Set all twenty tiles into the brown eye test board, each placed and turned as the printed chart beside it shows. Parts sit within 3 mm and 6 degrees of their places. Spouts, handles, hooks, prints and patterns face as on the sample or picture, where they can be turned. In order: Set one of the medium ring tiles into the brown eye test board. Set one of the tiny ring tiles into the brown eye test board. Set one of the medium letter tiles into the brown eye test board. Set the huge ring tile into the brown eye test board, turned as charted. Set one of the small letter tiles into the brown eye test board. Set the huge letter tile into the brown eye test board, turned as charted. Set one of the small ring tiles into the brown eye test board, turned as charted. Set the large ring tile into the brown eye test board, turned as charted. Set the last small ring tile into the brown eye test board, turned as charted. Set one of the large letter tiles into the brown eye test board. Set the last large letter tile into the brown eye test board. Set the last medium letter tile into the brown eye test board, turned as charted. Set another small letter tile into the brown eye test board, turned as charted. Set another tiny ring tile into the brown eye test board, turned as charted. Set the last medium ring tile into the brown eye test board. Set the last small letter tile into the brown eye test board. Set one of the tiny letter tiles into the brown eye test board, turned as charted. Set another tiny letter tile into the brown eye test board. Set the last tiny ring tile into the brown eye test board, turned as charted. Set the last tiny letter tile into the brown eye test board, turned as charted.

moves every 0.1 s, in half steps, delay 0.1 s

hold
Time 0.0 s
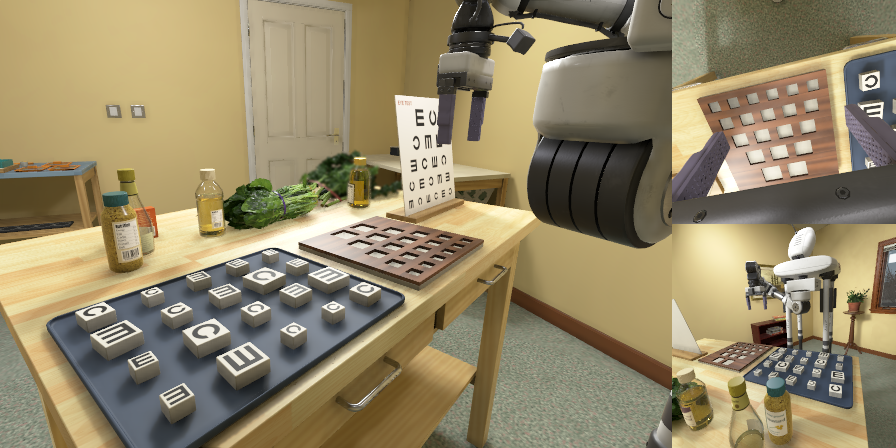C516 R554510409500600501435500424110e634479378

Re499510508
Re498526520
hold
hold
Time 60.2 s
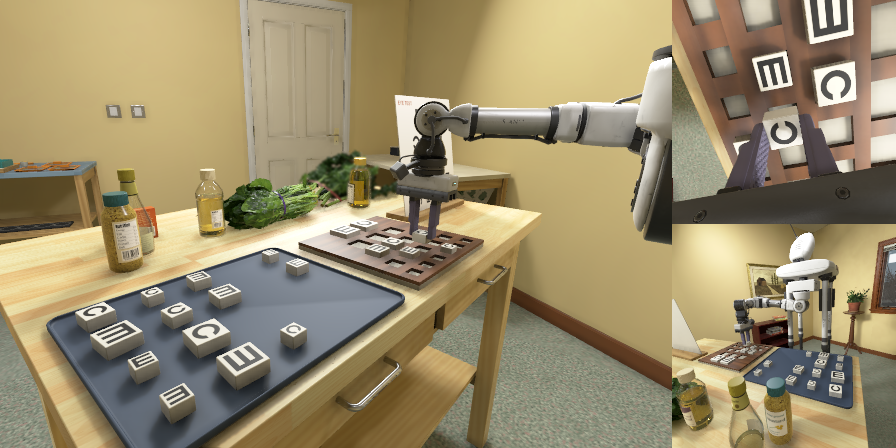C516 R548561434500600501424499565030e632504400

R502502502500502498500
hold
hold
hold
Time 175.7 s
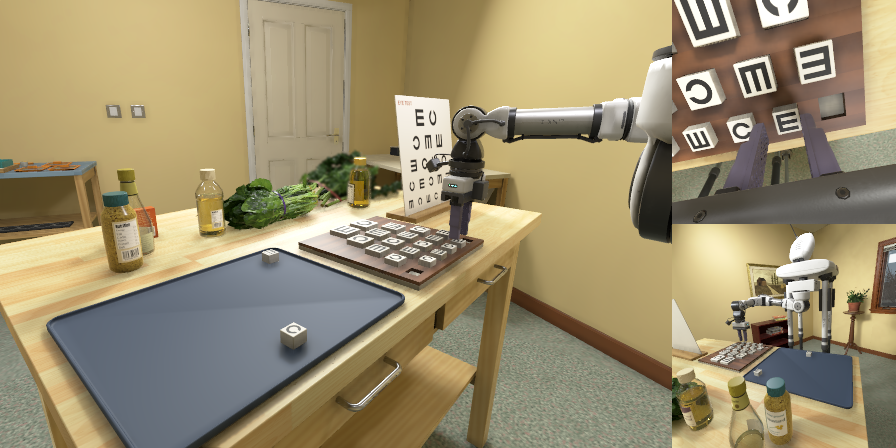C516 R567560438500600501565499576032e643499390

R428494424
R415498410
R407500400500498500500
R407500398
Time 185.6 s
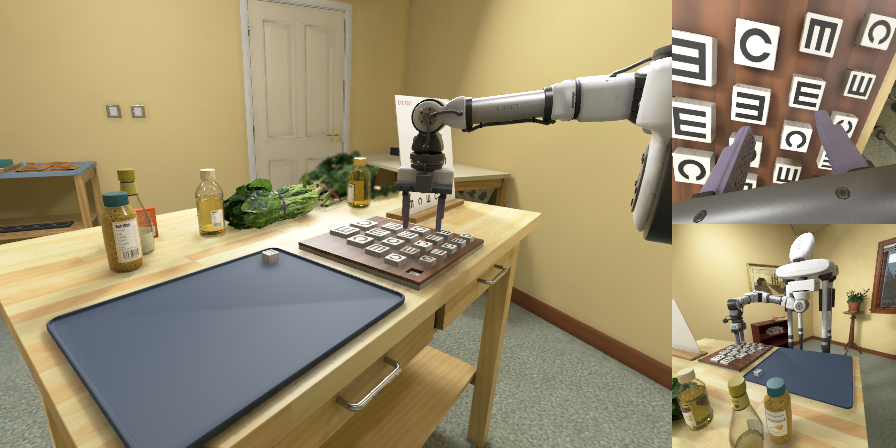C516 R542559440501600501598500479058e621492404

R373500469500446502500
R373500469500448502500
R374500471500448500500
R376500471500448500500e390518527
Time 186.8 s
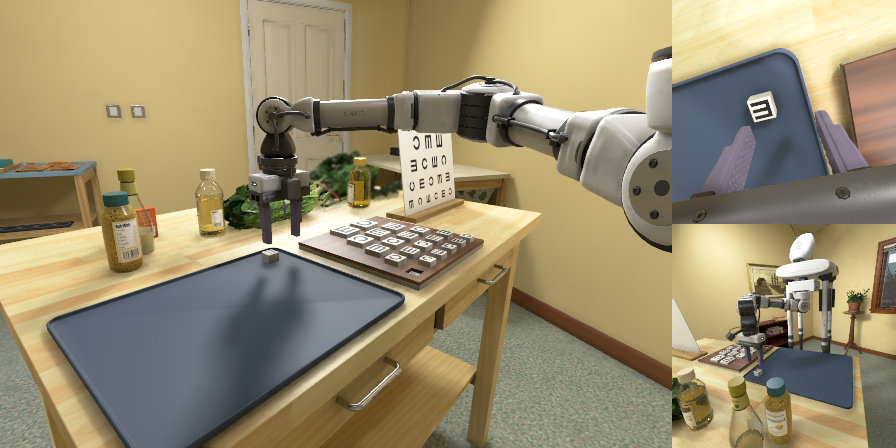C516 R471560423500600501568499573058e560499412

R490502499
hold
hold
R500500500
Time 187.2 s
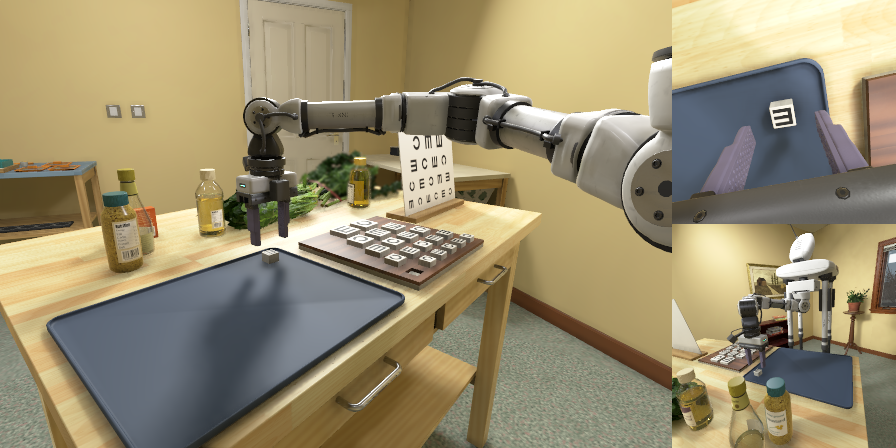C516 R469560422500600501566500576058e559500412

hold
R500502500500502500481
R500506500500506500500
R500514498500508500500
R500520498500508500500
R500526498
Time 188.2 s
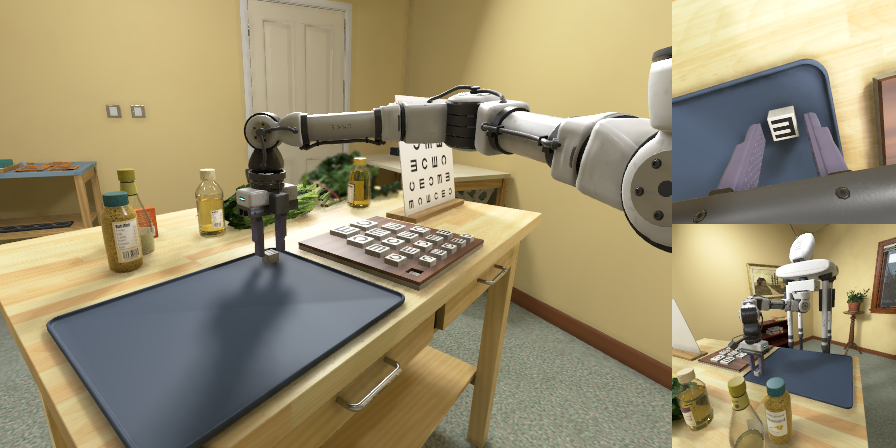C516 R469567422500600501569500572039e559503412

hold
hold
R500500500500500500461
hold
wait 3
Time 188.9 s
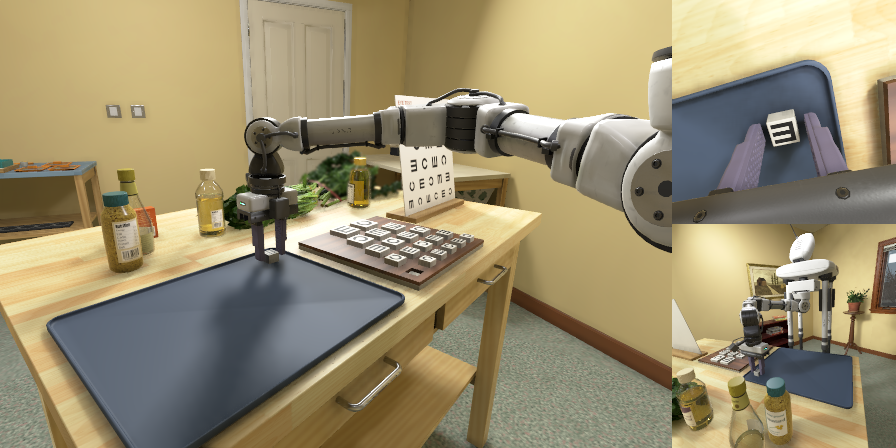C516 R469569422500600501569500572039e559503412

hold
hold
hold
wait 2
R500490500
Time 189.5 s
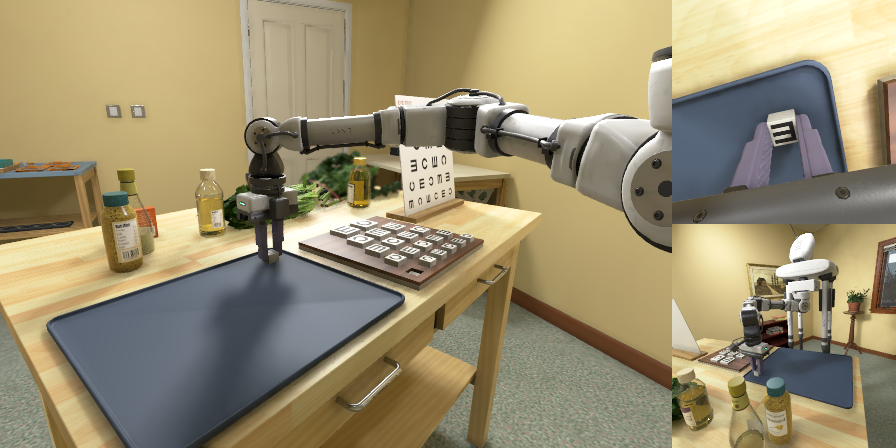C516 R469569422500600501569500572024e559503412

R502478500
R510464499500492500500
R526458495500482500500
R553460488500464500500
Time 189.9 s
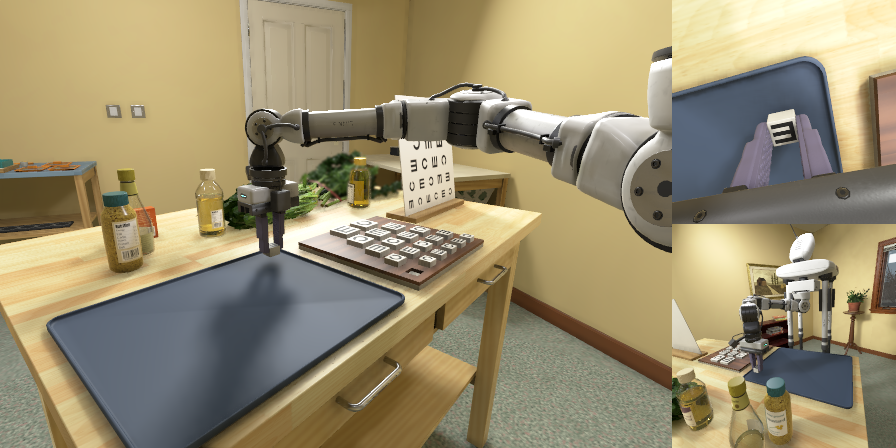C516 R471563422500600501565499576024e561500412

R578470479500448500500
R602484474500434500500
R613494470498424498500
R619500470498418498500
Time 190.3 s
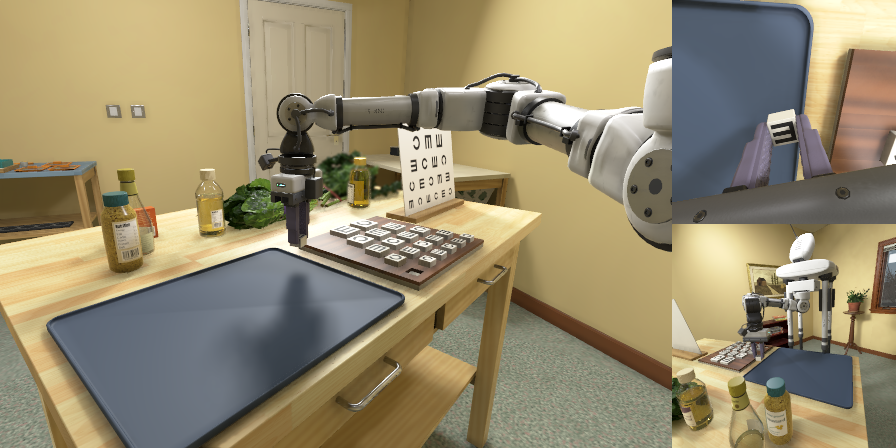C516 R490559417499600501528499596024e580497414

R619500468498418498500
R621500467500418500500
R621500467500418498500e618514478
R621504469500418498500e615520470
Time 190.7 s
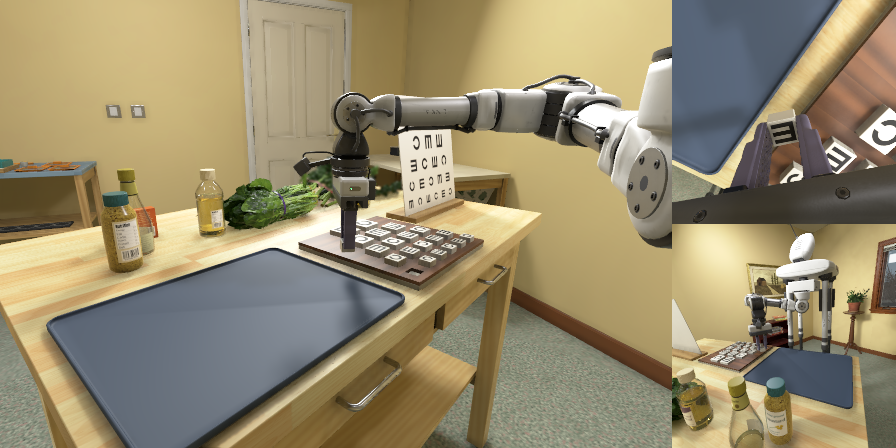C516 R510558411499600501479498598024e598498413

R615506470498420498500
R602510474498430498500
R584512478498442498500
R555512485500462500500
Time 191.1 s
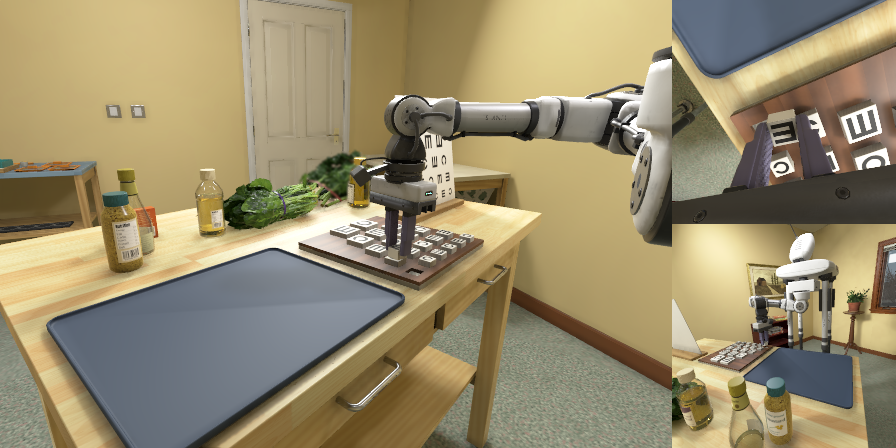C516 R534560405500600501431499572024e624503404

R529508492500480500500
R512504497
hold
hold
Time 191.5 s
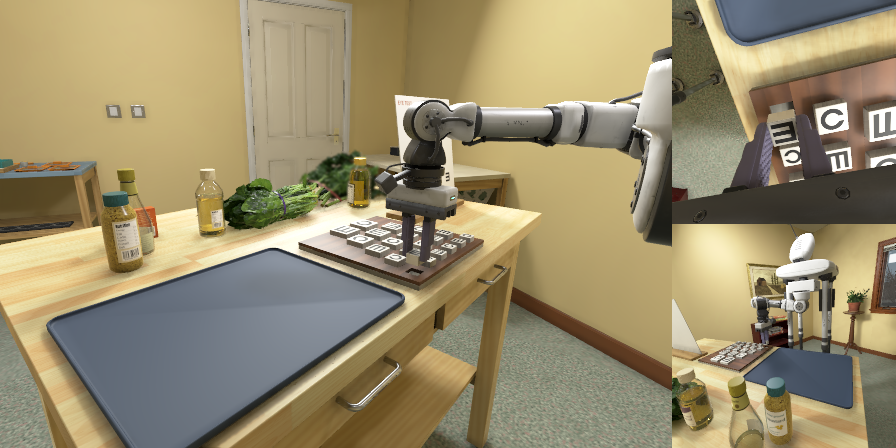C516 R538561404500600501424499565024e628504402

hold
R498510500
R500520498500498500500
R500526498
R500522500
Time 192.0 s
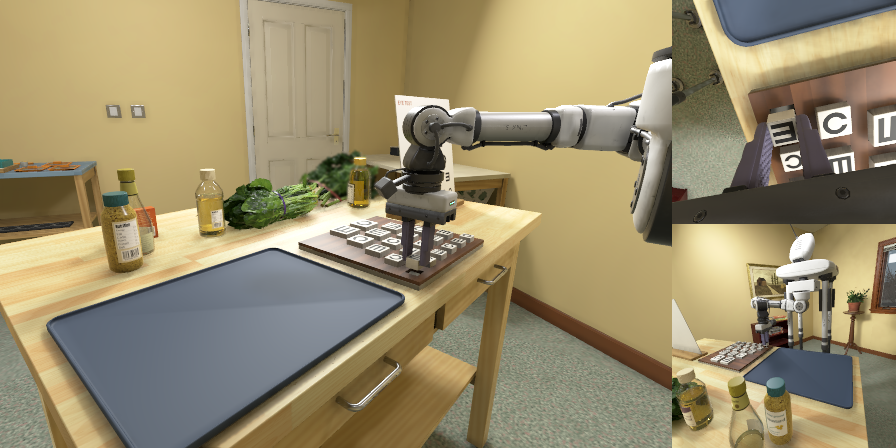C516 R538564404500600501424500565024e628505402

R500518500
R500514500
R500508500
hold
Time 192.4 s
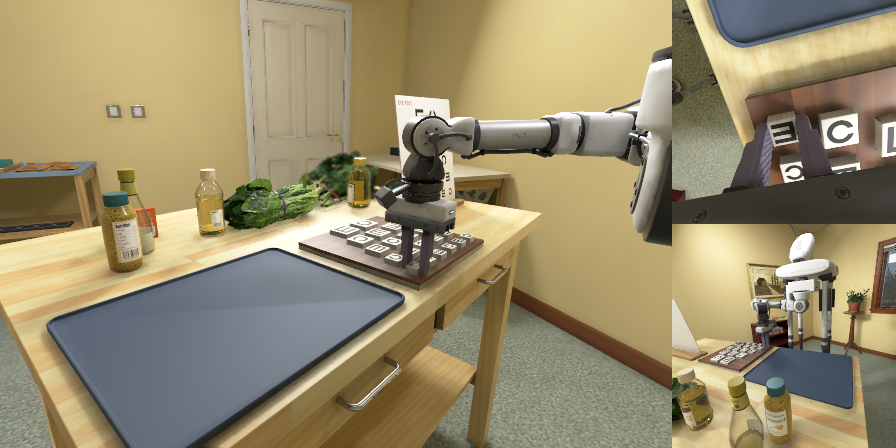C516 R538567404500600501424499565024e628507402

hold
R500500500500500500510
R500500500500500500508
hold
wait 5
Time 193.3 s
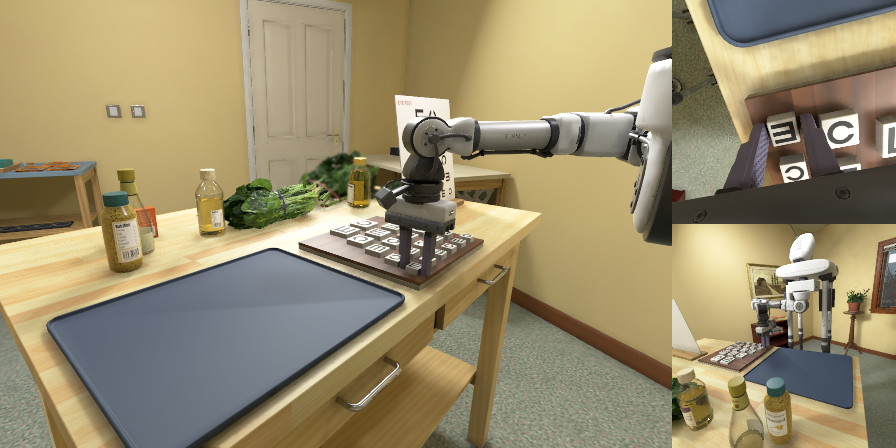C516 R538567404500600501424499565032e628507402

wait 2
R500480500
R500456502
R503420510
R506398517500500500540
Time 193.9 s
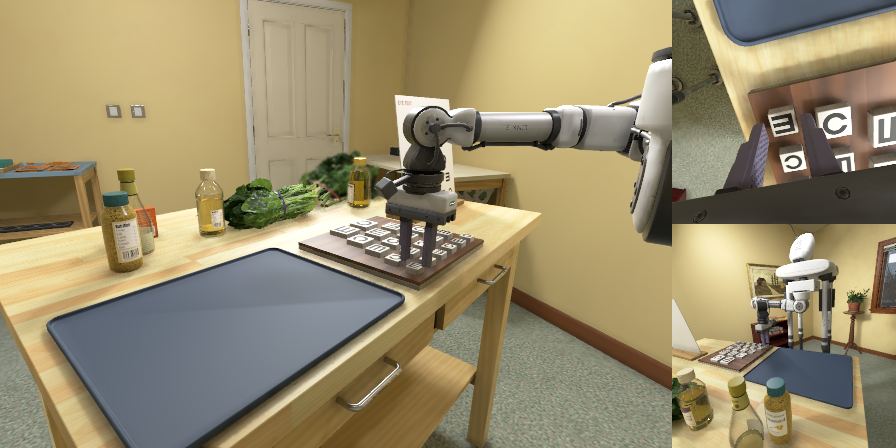C516 R538559405500600501424499565032e628503402

R512384537500500500540
R516386550500500500540
R514406547500500500540
R510432529500500498540
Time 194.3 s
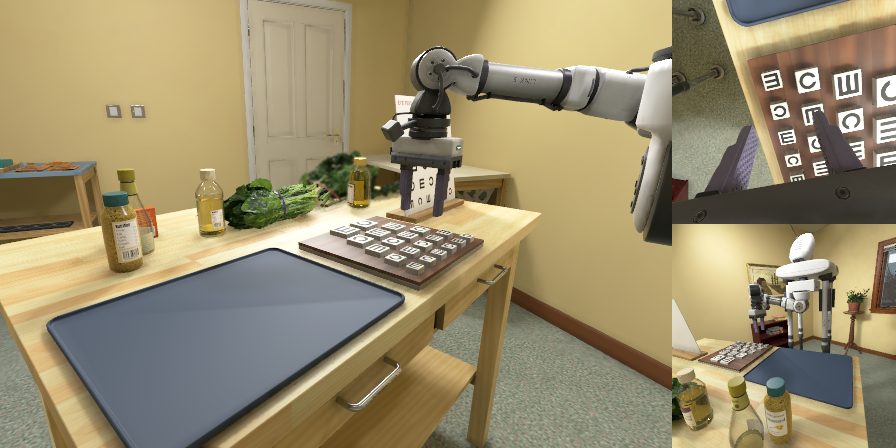C516 R541537413499600501424499565067e629493399

R506464513500500498540
R503488506500500500528
R500500502
hold
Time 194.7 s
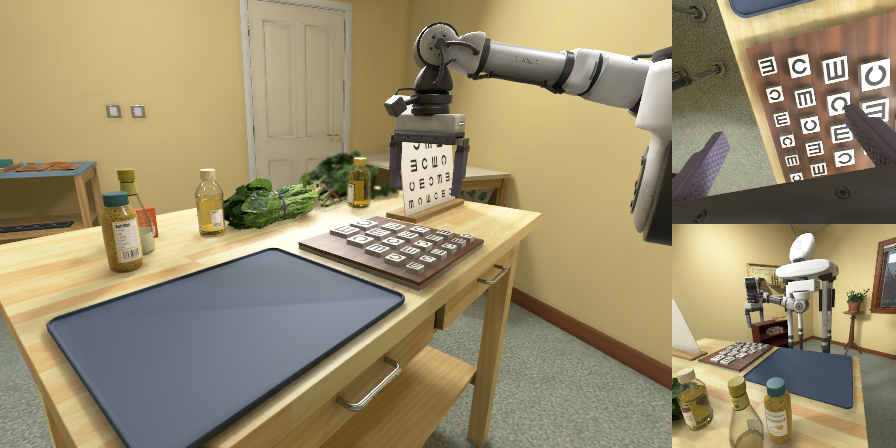C516 R541533414500600501424499565110e629491399

hold
hold
hold
hold
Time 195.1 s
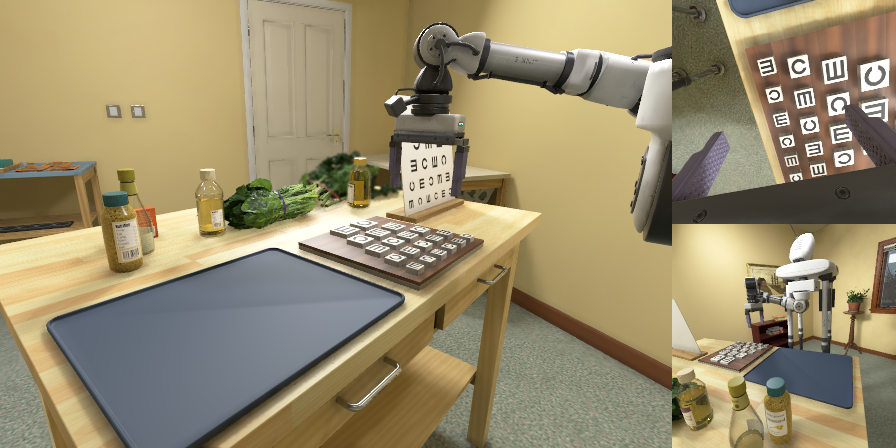C516 R541533414500600501424499565110e629491399

hold
hold
hold
hold
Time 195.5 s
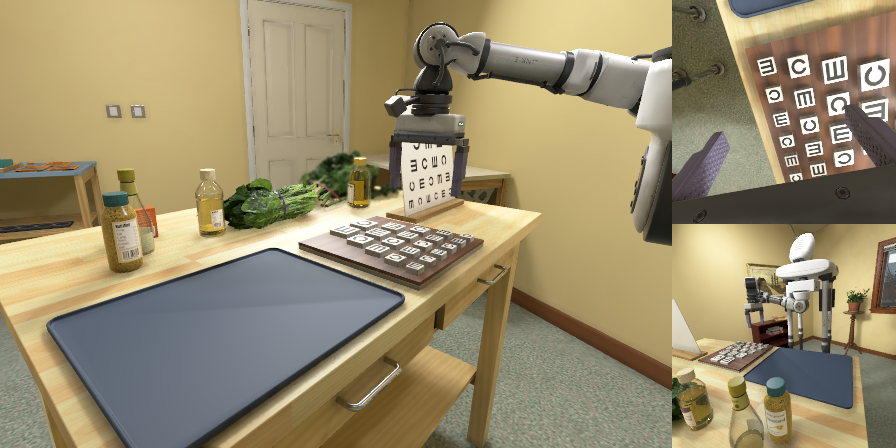C516 R541533414500600501424499565110e629491399

done
